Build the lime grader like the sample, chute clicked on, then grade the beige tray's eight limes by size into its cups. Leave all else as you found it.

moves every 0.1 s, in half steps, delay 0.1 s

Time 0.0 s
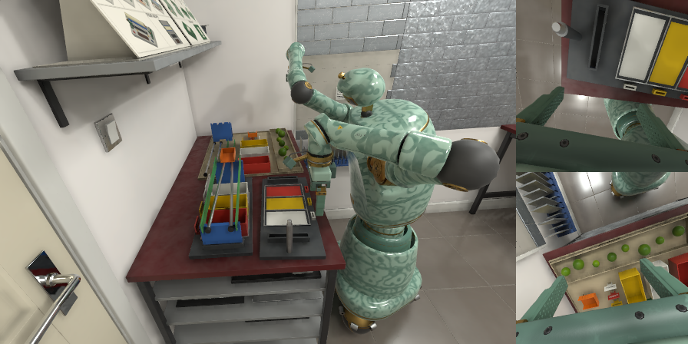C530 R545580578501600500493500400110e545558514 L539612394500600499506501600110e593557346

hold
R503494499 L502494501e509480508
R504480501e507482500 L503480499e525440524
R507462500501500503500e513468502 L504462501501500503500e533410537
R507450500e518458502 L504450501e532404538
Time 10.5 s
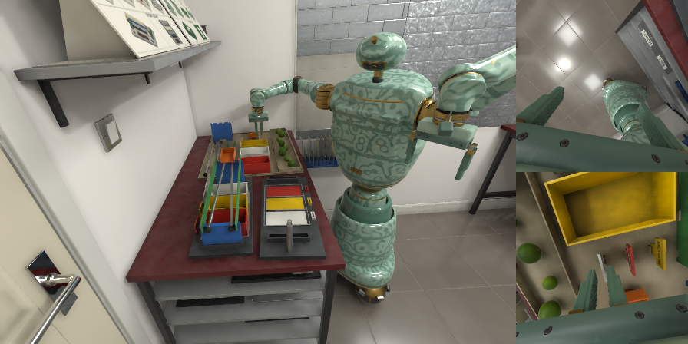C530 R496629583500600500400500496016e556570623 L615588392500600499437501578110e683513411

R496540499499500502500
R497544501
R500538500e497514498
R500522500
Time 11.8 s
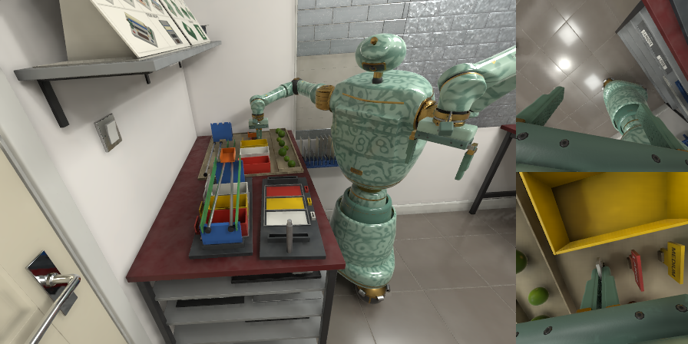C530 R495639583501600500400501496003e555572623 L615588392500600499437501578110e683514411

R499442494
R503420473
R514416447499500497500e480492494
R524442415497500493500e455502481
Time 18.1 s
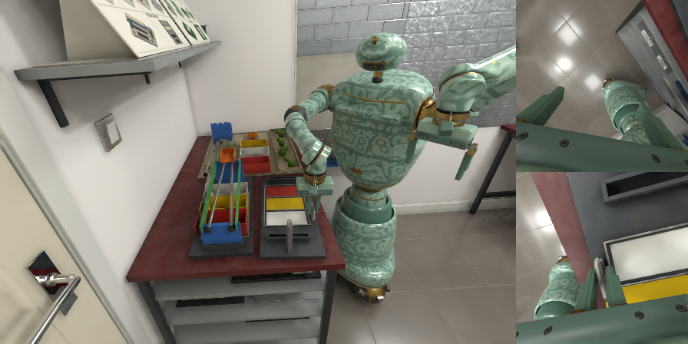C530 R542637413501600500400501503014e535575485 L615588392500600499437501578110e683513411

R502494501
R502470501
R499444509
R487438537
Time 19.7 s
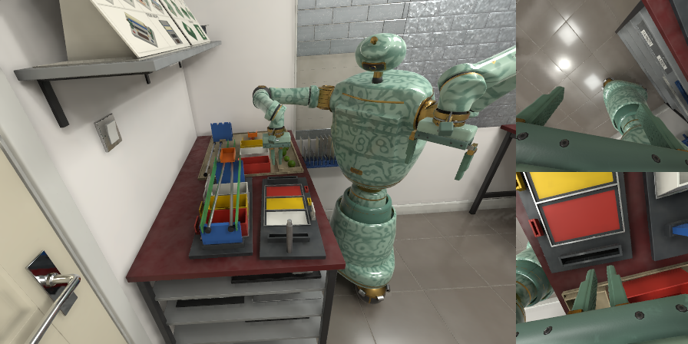C530 R512622484500600499400500500017e503566560 L615588392500600500437501578110e683514411

R450500623502498501500
R448498624
R448498624
R449498625501498498500
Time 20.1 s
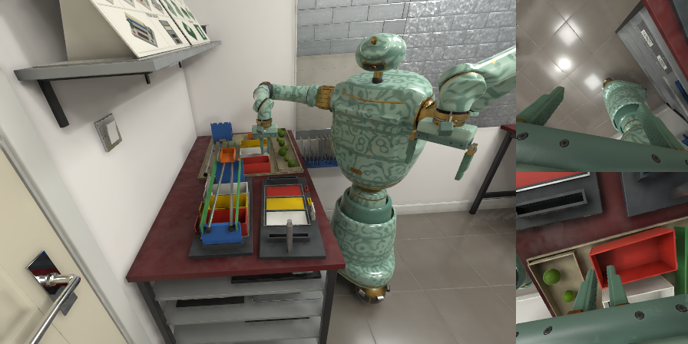C530 R499622514500600499400500499017e512568586 L615588392500600500437501578110e683514411

R449500625
R448500624502498501500
R448500624
R448498624502498501500
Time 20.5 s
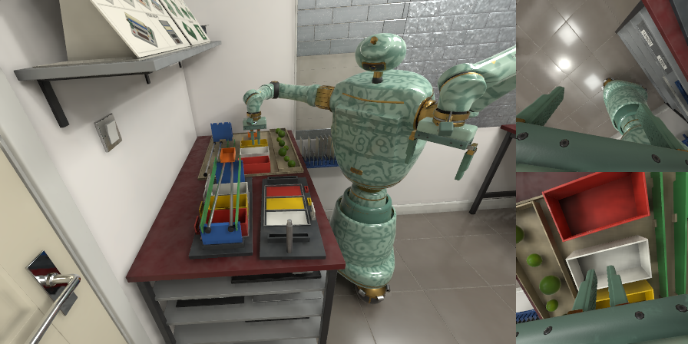C530 R489621537500600499400500497017e525572604 L615588392500600500437501578110e683514411

R448498624
R448498624503498499500
R449500622
R452510615502498501500e523508520
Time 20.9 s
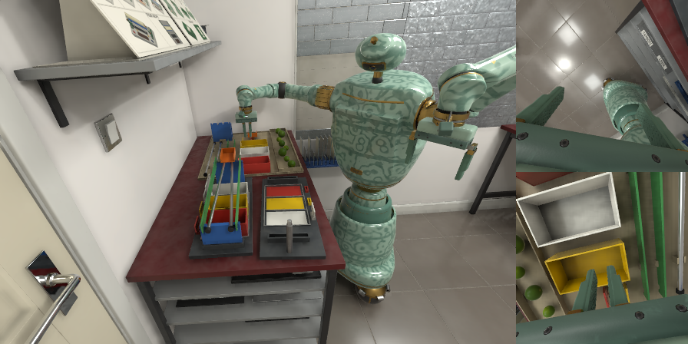C530 R476621567501600499400501496017e534574612 L615588392500600499437501578110e683514411

R460520599e515508513
R474534564e507506507
R487544530e502504504
R497530512e501502503
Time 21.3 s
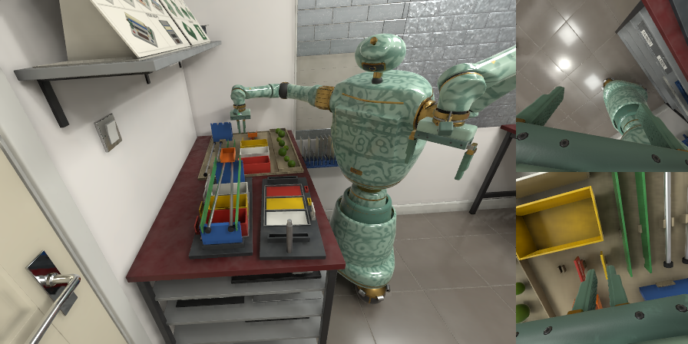C530 R470628582500600499400500495017e536575613 L615588392500600499437501578110e683514411

R501510503e502500501
Re500500500
hold
R499502502
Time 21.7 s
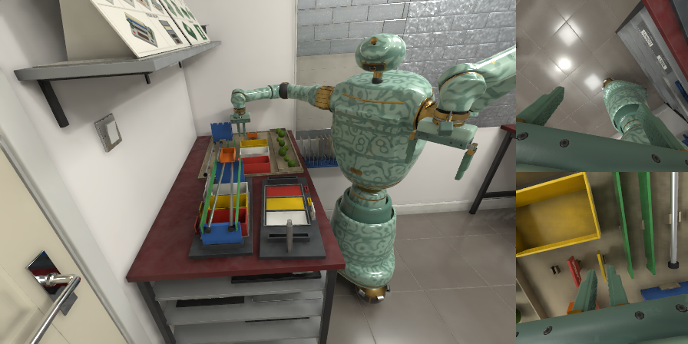C530 R470629582500600499400500495017e536575613 L615588392500600499437501578110e683514411

R500520500
R502538501
R502542501
R500538500
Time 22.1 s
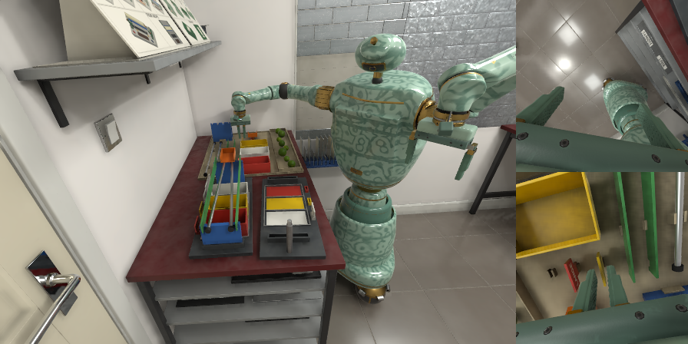C530 R470635582500600500400500495017e536576613 L615588392500600499437501578110e683514411

R500522500
hold
hold
R502498501500500500483
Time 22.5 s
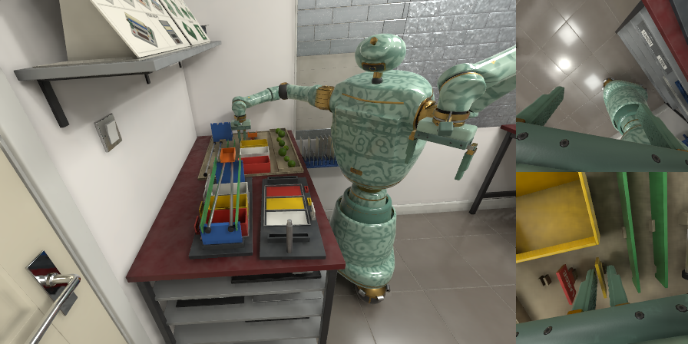C530 R470639582500600500400500495017e536576613 L615588392500600499437501578110e683514411

hold
hold
hold
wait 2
R501470498
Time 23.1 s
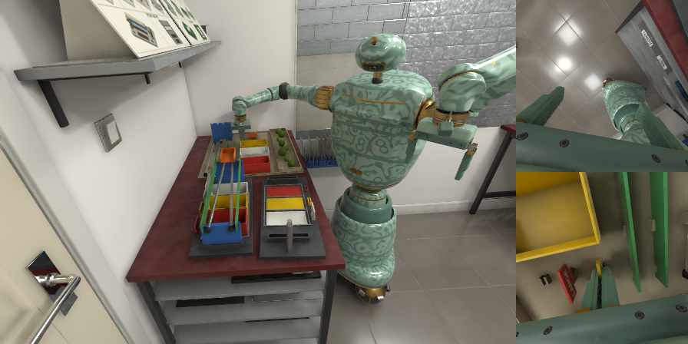C530 R470639582500600500400500495003e536576613 L615588392500600499437501578110e683514411

R503440495
R512420475
R526416447498500496500
R540440416497502493500
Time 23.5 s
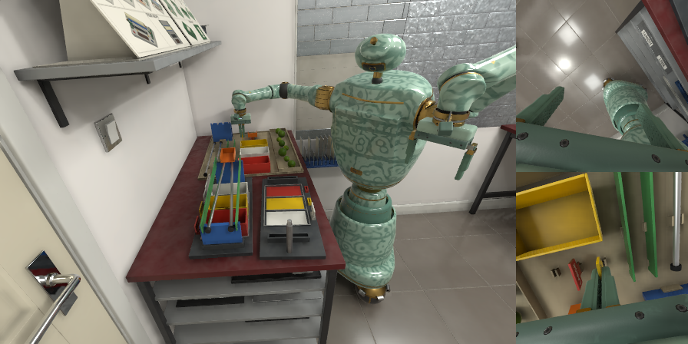C530 R473623576501600499400501495003e536574613 L615588392500600499437501578110e683514411

R552472390497502491500
R557490379495500489500
R559496381495502489500
R560496379495502489500
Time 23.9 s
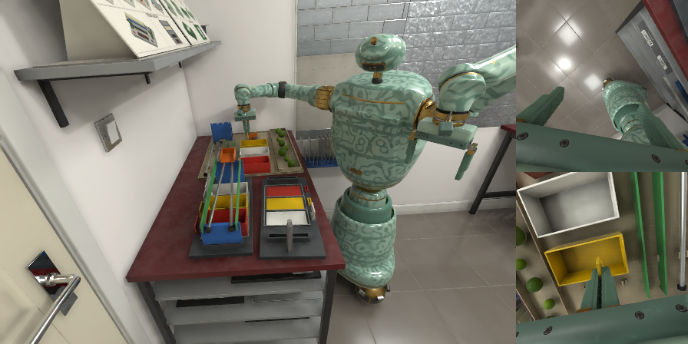C530 R483620555506600497400506497003e529573608 L615588392500600499437501578110e683514411

R560498379495502489500e451488455
R558498378495502489500e450480445 Le499498497
R558496378495502489500e447478435
R557496379494502491500e448482426
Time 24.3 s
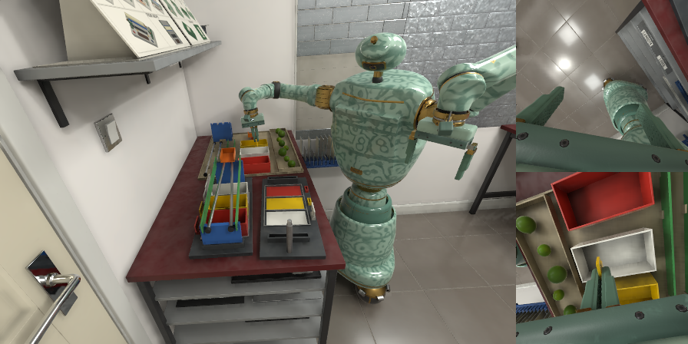C530 R496619528513599494401513498003e517569595 L615588392500600499437501578110e683514411

R560498379492502490500
R560496379493502488500
R559496381495502489500
R559498381494502491500
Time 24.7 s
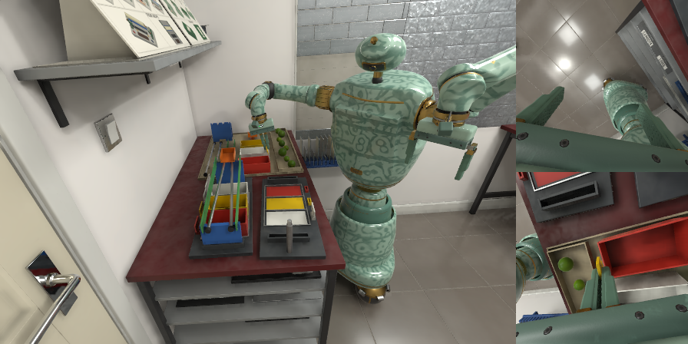C530 R508618502521597491402521499003e507567576 L615588392500600499437501578110e683514411

R560498379494502491500
R560496379495502489500
R558496378494502491500
R558498378494502491500e497504387
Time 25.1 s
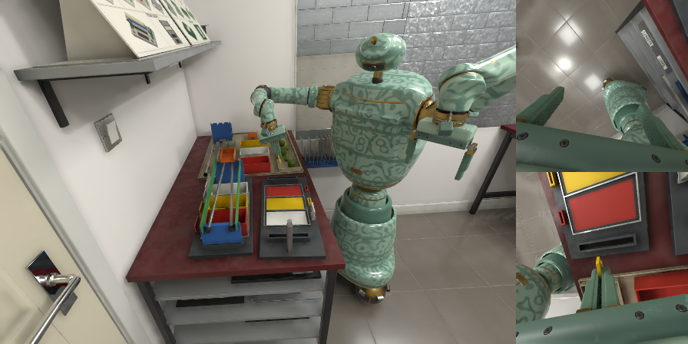C530 R523618472528595488404528499003e502568552 L615588392500600499437501578110e683514411

R560498379494502491500
R560498379495502489500
R556502381494504491500
R549526398496504492500
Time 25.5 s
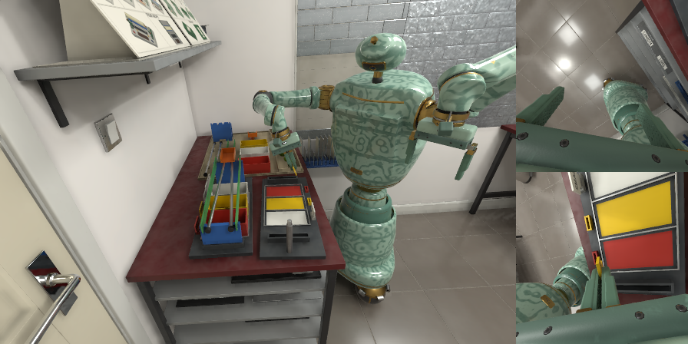C530 R535618446534593485406535500003e505570526 L615588392500600499437501578110e683514411

R539550420494502494500
R522558452
R510554482
R502532497
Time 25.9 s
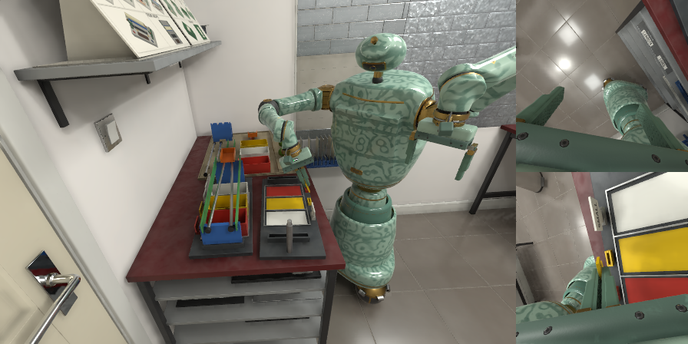C530 R541629435537591482407538500003e509577516 L615588392500600499437501578110e683514411

R501512498500500500500
hold
hold
R502506501
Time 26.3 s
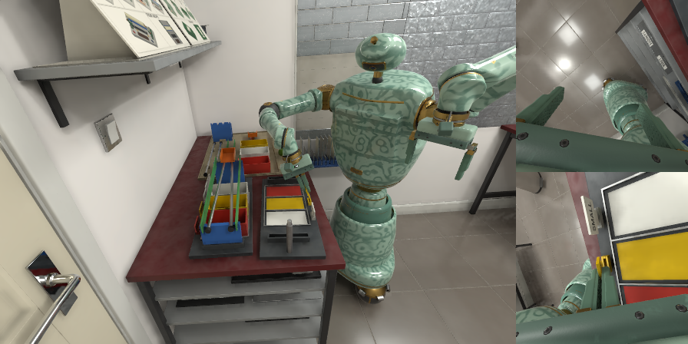C530 R541631435537591482407538500003e509578516 L615588392500600499437501578110e683514411

R502514501
R502516501
R499510502
R497506501
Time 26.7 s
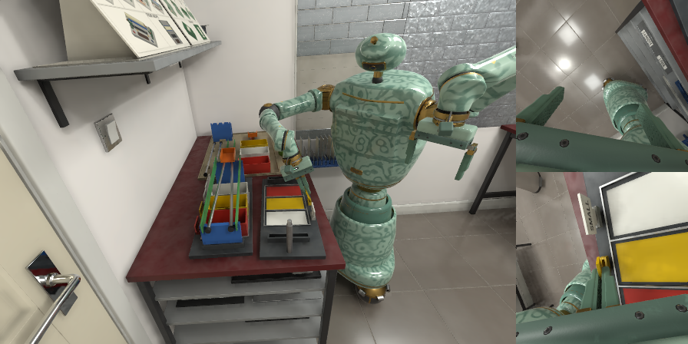C530 R541633435537591482407538500003e509580516 L615588392500600499437501578110e683514411

R497504501499500502500
R501502503500502514500
R502500504501502527500
R505502503506502533500
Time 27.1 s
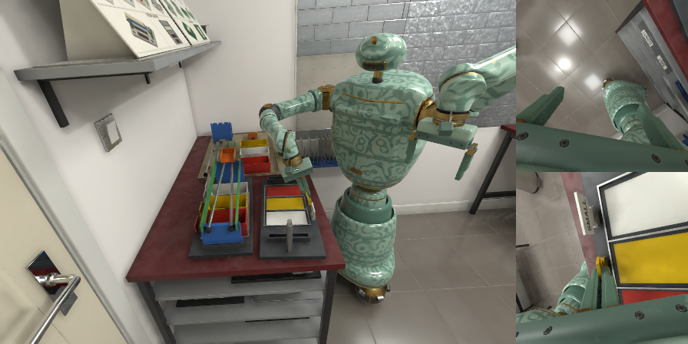C530 R541634435530594482405531500003e510577515 L615588392500600499437501578110e683514411

R505502503511502534500
R506506499514502529500
R504508498518502524500
R502510497519500518500
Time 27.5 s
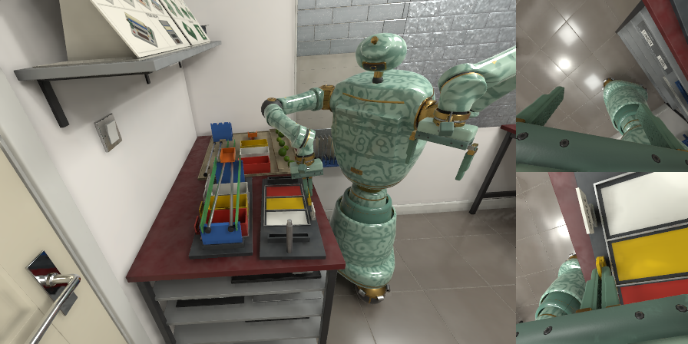C530 R543635434505600492400505503003e515570506 L615588392500600499437501578110e683514411

R499510497515500510500
R498504499509500504500
hold
hold
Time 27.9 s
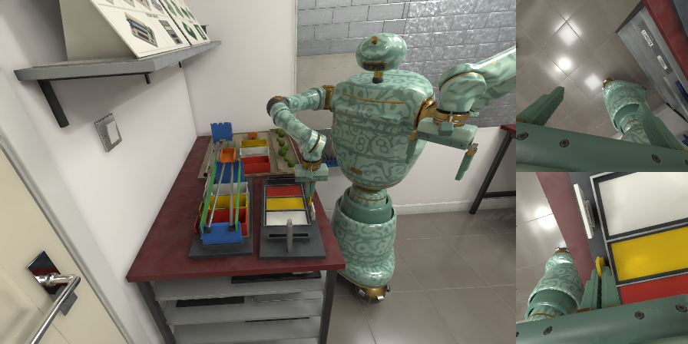C530 R543637434501600501400501503003e518569501 L615588392500600499437501578110e683514411

R499500502499500502511
hold
hold
hold
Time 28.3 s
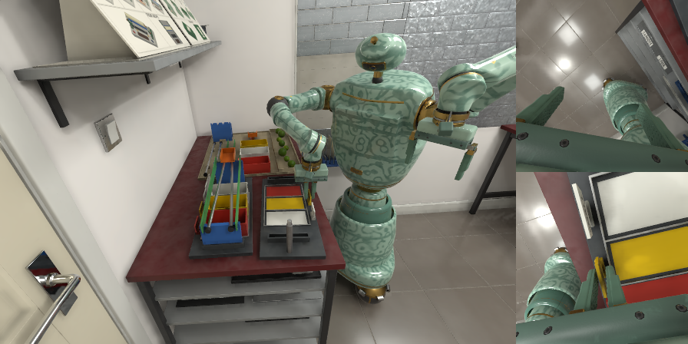C530 R542637434500600500400500503014e518568501 L615588392500600499437501578110e683514411

R503494499
R502472501
R498446506
R489438531
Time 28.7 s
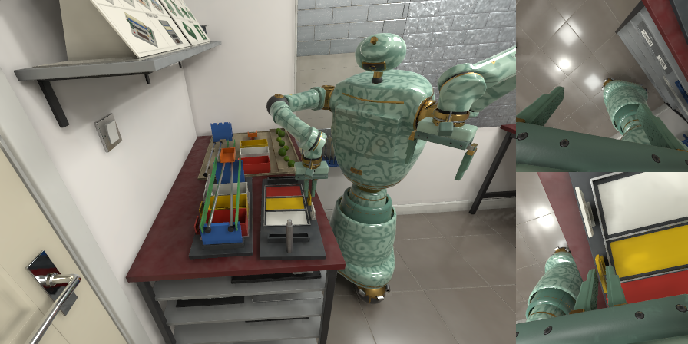C530 R542629435500600500400500503014e518565502 L615588392500600499437501578110e683514411

R477444562500500500503
R466464590
R457486611501498498500
R454498618
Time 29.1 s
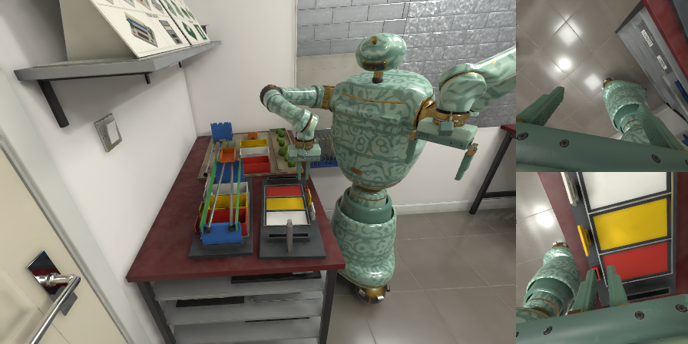C530 R534623456500600499400500502017e509559520 L615588392500600500437501578110e683514411

R453500620501498498500
R453498620
R453498623503498499500
R454498621
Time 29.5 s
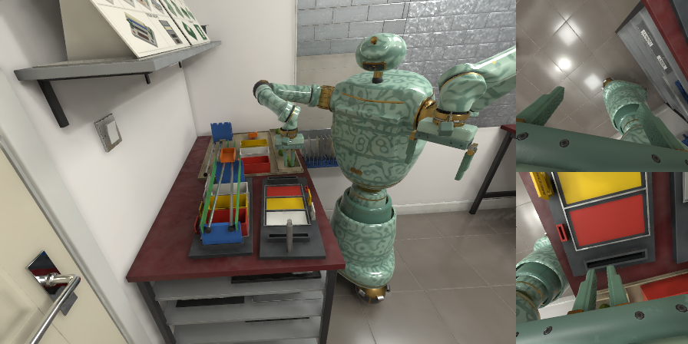C530 R523622482500600499400500501017e503559548 L615588392500600500437501578110e683514411

R453498620502498501500
R453500620
R454500621501498498500
R454498618
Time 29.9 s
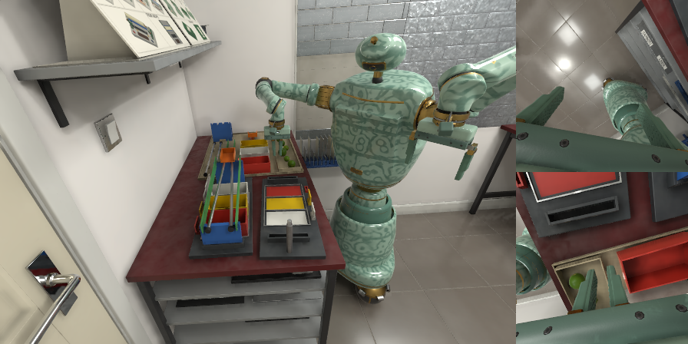C530 R514622505501600499400501500017e508562577 L615588392500600500437501578110e683514411

R454498618502498501500
R453500620
R453500620502498501500
R453500620503498499500
